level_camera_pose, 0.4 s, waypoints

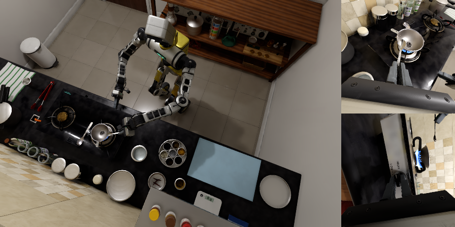R -439 1246 490, -17 23 -96, -4 -97 -23, 15. L -332 1087 255, -69 71 -15, -21 0 98, 8. Base. Camera 1309, -1 94 33, 100 1 0
R390811372483523404496403477015 L417772314431571485479500598008 B500500500

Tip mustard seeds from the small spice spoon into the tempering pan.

R391812371484525404496403476012 L417772313431571485479500598006
